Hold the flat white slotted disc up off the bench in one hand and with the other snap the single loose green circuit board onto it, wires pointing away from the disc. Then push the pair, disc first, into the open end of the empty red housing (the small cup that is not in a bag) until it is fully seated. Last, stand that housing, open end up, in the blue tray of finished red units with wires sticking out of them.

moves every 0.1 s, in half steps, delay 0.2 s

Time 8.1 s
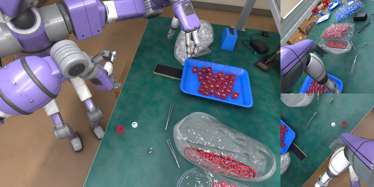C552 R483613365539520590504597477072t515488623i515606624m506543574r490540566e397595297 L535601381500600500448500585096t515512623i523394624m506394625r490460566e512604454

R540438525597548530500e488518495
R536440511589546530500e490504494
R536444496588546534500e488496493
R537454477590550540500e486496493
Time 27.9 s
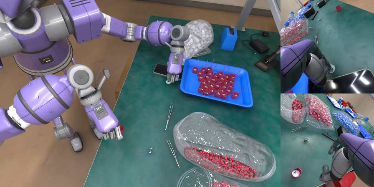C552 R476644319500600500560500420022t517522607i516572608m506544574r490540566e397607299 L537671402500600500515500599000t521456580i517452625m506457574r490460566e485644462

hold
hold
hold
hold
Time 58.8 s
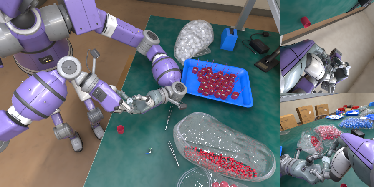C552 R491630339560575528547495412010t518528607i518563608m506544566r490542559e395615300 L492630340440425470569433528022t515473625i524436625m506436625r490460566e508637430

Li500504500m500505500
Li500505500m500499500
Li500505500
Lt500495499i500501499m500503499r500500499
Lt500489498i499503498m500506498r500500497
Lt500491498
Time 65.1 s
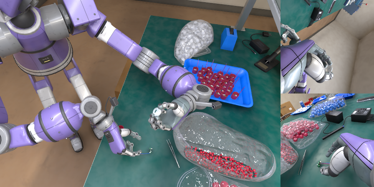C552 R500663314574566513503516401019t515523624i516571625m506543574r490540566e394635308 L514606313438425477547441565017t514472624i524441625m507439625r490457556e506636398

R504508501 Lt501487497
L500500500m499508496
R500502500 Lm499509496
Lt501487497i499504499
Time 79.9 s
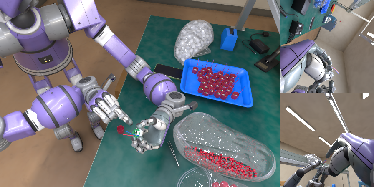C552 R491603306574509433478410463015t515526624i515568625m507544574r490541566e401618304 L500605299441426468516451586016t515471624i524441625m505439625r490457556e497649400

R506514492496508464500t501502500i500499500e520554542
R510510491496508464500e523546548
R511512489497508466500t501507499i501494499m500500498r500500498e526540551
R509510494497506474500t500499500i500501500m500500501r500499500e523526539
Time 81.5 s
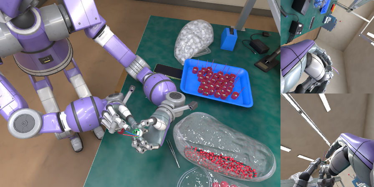C552 R495605302563474427438427472013t515527624i516566625m506544574r490540566e411632320 L500605299441426468516451586016t515471624i524441625m505439625r490457556e497649400

R510496489
R505498497498498501500
R502498499
R500500500500500500500
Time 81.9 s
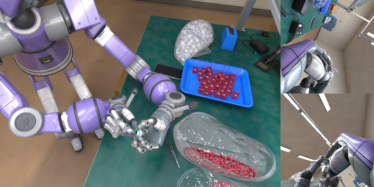C552 R497604299563474427437427472013t515527624i516566625m506544574r490540566e412631320 L500605299441426468516451586016t515471624i524441625m505439625r490457556e497649400

Rt500503500i500498500
Rt500505500i500496500
hold
Rt500504500i500496500
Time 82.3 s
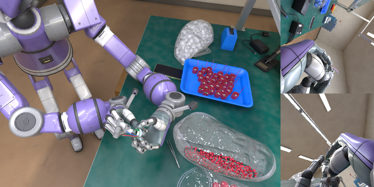C552 R497604299563474427438427472010t515530624i516565625m506544574r490540566e412631320 L500605299441426468516451586016t515471624i524441625m505439625r490457556e497649400

Rt500504500i500496500
Ri500496500
Rt500504500i500496500
Rt500504500i500499500
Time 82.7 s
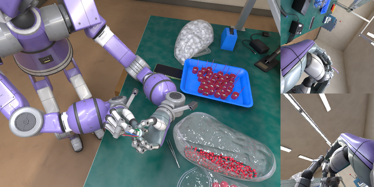C552 R497604299563474427438427472002t515535624i516560625m506544574r490540566e412631320 L500605299441426468516451586016t515471624i524441625m505439625r490457556e497649400

Rt500502500i500501500
Rt501508497i502489497m500500499r500501500
Rt502522491i504476490m500500497r500501498
Rt504534482i507464480r500500497
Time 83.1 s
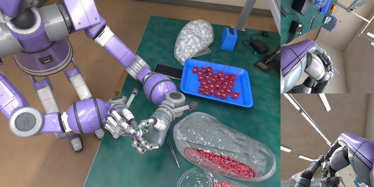C552 R497604299563474427438427472000t515536625i516560626m506544574r490540566e412631320 L500605299441426468516451586016t515471624i524441625m505439625r490457556e497649400

Rt505537479i507462476m500500497r500500497
Rm500500497r500500497 L500500500
Ri507463477m500500497r500500497
Rm500500497r500500497
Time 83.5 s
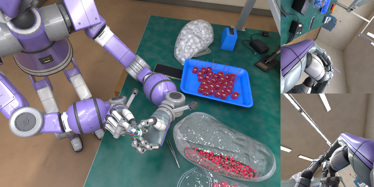C552 R498604299563474427438427472000t515539623i517557625m506544571r490540562e412631320 L500605299441426468516451586016t514471624i524441625m505439625r490457556e497649400

Rm500500497r500501497
Rt505528486i506471484r500500498
Rt501510496i501489496m500500501r500500501
Rt500499500i500501500m500500502
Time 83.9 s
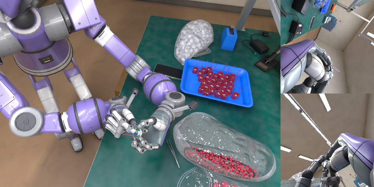C552 R498604299563473427438427472000t515539623i516557625m506544567r490541559e412631320 L500605299441426468516451586016t514471624i524441625m505439625r490457556e497649400

Rt500499500
Rt500499500i500502500
Rt500499500i500502500
Rt500494500i499506500m500500501r500500501
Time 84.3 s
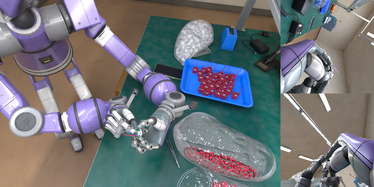C552 R497604299563473427438427472000t515536624i516559625m506544569r490541560e412631320 L500605299441426468516451586016t514471624i524441625m505439625r490457556e497649400

Rt500491500i499507500m500500502r500499504
Rm500500502r500499505
Rm500500502r500500504
R499500502m500500502
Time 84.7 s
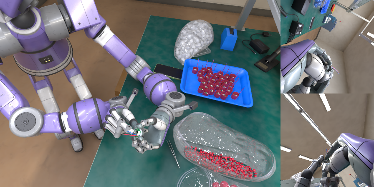C552 R497604299563474427438427472012t515528624i515565625m506544571r490540563e412631320 L500605299441426468516451586016t514471624i524441625m505439625r490457556e497649400

R489504511m500500502
R477506523499498504500t500500501m500500502r500500501
R476504525500496515500
R480498520502494524500m500500501
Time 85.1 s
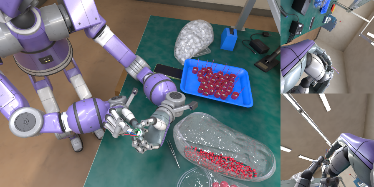C552 R496605301564474427438427472014t515527624i515567625m506544573r490540565e410632319 L500605299441426468516451586016t514471624i524441625m505439625r490457556e497649400

R483492515503494534500e464488458
R487488512504492536500t501497500i500502500
R490486509502490539500i500503500
R493486506502490537500t500497500
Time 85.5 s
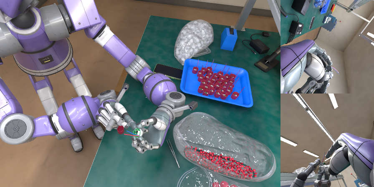C552 R492604305570488430454417468014t515527625i515567625m507544574r490540566e403631311 L500605299441426468516451586016t514471624i524441625m505439625r490457556e497649400

R496484501502492537500
R499484498504492536500e480468470
R501484498504492538500
R501482498504490538500
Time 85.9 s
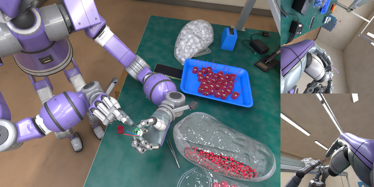C552 R491602306575509434479409464018t515524625i515570625m507544574r490540566e397626305 L500605299441426468516451586016t514471624i524441625m505439625r490457556e497649400

R501482498504490538500 Lt502484495i498506498m501511495
R501482496502492539500
R503484495502492539500e490452480
R507486494504490538500e493448481
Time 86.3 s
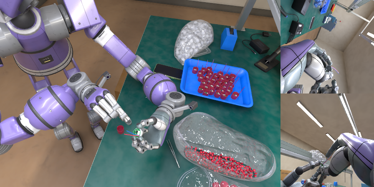C552 R492600306574531440507408461018t515524625i515570625m507544574r490540566e394619300 L500605299441426468516451586016t514472624i523441625m506439625r490457556e497649400

R508488492504490536500e493448483 Lt501486496i499504498m499508496
R510490489504492538500 Lt501488497i500503499m499507497
R510490489504492538500
R510490489504490538500
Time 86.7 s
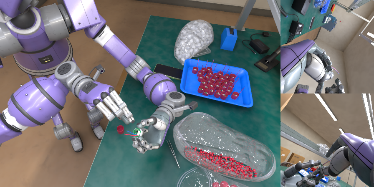C552 R493598305566551445533415460018t515524625i515570625m507544574r490540566e392609297 L500605299441426468516451586017t515472624i523441625m507439625r490457556e497649400

R510490489504490538500
R510490489504492536500
R507492496503494528500
R505496497501494518500
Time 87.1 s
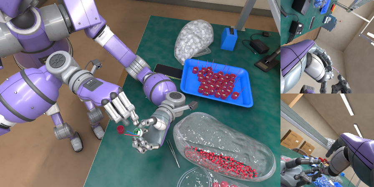C552 R494596302551571451559430460018t515524625i515570625m507544574r490540566e393599296 L500605299441426468516451586017t515472624i524441625m506439625r490457556e497649400

R503498497501496510500
Lt501487497i499505499m500508497
R500498500501500502500
R500500500
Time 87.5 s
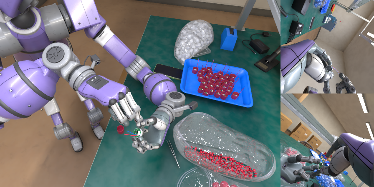C552 R495596302545576453567436462018t515524625i515570625m507544574r490540566e394596296 L500605299441426468516451586017t515472624i524441625m506439625r490457556e497649400

Lm499509496
hold
R499502498501500502500 Lt501489497i499503499m499508497
R503506497502500506500
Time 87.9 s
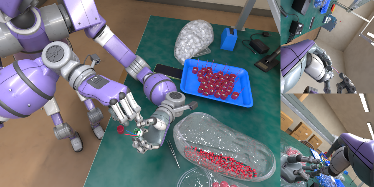C552 R495596302545576453567437462018t515524625i515570625m507544574r490540566e394596296 L500605299441426468516451586017t515472624i524441625m507439625r490457556e497649400

R507512494503500510500
R510518491504498514500e505490503
R511522489504496515500e502488501
R510516491503496512500
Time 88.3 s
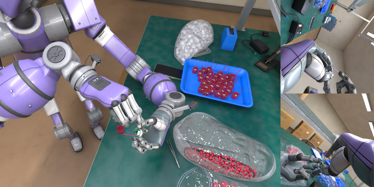C552 R496598301540580455571442461018t515524625i515570625m507544574r490540566e395595296 L500605299441426468516451586017t515472624i523441625m506439625r490457556e497649400

R507512494503498510500
R503506497
hold
hold
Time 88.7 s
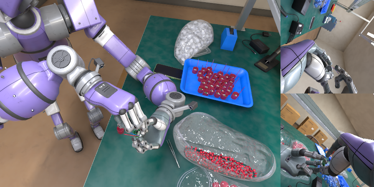C552 R497601299535583457576448461018t515524625i515570625m507544574r490540566e395593297 L500605299441426468516451586017t515472624i523441625m506439625r490457556e497649400

Rt500507500i500495500
hold
Rt500506500i500495500
Rt500505500i500495500
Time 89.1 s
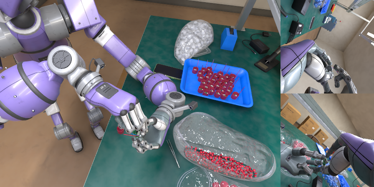C552 R497601299535583457576448461012t515528625i515566625m507544574r490540566e395594297 L500605299441426468516451586017t515472624i523441625m506439625r490457556e497649400

Rt500505500i500495500
Rt500501499i500499499
Rt501506498i501494498m500500499r500500499
Rt501511497i502490497m500500497r500500497 Lt500488497
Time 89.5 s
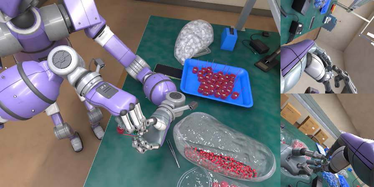C552 R497601299535583457576448461008t515531625i515563625m507544574r490540566e395594297 L500605299441426468516451586017t515472624i523441625m506439625r490457556e497649400

Rt501513496i502487496
Rm500500497r500500497
Rt501513496m500500497r500500497
Rt501511497i502490497m500500497 Lt500487496i499505498m500509496
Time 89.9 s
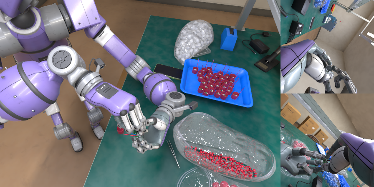C552 R497601299535583457576448461006t515533624i516562625m507544571r490540563e395594297 L500605299441426468516451586017t515472624i523441625m506439625r490457556e497649400

Rt500507498i501494498m500500497r500500497
Rt500505499i500495499m500500497 Lt500486496
Rm500500497r500501498
Lt500493498i500502499m500505498
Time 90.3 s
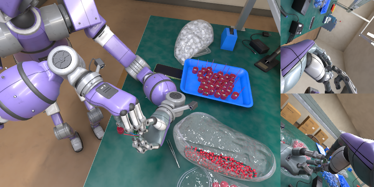C552 R497601299535583457576448461007t515532624i515563625m507544567r490540559e395594297 L500605299441426468516451586017t514472624i523441625m506439625r490457556e497649400

Rt501506498r500501499 Lt501500500i500501500m500501500
Lt500501500i500499500m500499500
Lt500501500i500498500m500498500
Lt500502500i500497500m500498500
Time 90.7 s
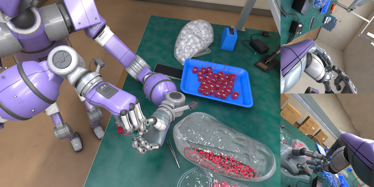C552 R497601299535583457576448461007t515532624i515563625m507544565r490541558e395594297 L500605299441426468516451586019t515474624i524440625m507438625r490457556e497649400

Lt500502500i500497500m500497500
Lt500508500i500489500m500491500r500502504
Lt500509500i500487500m500489500r500503506
Lt500506500m500491500r500503507
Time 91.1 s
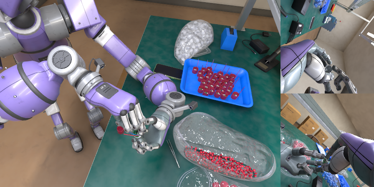C552 R497601299535583457576448461007t515532624i515563625m507544565r490542558e395594297 L500605299441426468516451586032t515479624i524432625m507430625r490458558e497649400

Li500495500r500501505
Lr500500504
hold
R496496499 L507508504
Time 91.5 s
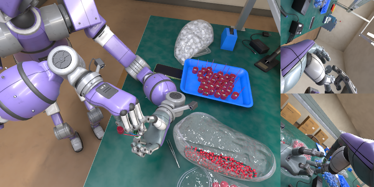C552 R497601299535583457576448461007t515532624i515563625m507544565r490542558e395594297 L500605299441426468516451586044t515483624i524424625m507424625r490460565e497649400

R491488496 L520524513499500496500
R486486495 L523534523495504489500
R482488496499500502500 L517532531492508477500
R484500502497498505500 L507522533488510470500
